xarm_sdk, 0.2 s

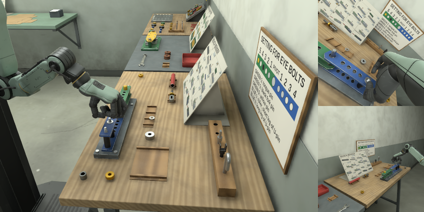R 482 -85 109, 4 -4 -100, 100 3 4, 18, tips 22 31 129, 23 82 130, 8 53 90, -13 48 80. Base. Camera 750 -856 626, -10 86 -50, 99 11 -1
arm.set_servo_cartesian([482.2, -84.6, 109.2, 177.6, 2.4, 91.6])
arm.set_gripper_position(131)
arm.move_thumb(22.4, 30.6, 128.5)
arm.move_index(22.9, 82.4, 130.5)
arm.move_middle(8.0, 52.7, 89.6)
arm.move_ring(-13.3, 48.2, 79.8)
base.move(0.0, 0.0, 0.0)

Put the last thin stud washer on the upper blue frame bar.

arm.set_servo_cartesian([502.0, -61.1, 115.7, 178.4, 2.2, 97.9])
arm.set_gripper_position(139)
arm.move_thumb(22.4, 29.9, 129.1)
arm.move_index(22.9, 83.4, 130.5)
arm.move_middle(8.0, 52.9, 89.7)
arm.move_ring(-13.3, 48.3, 79.2)
base.move(0.2, 0.0, 0.0)
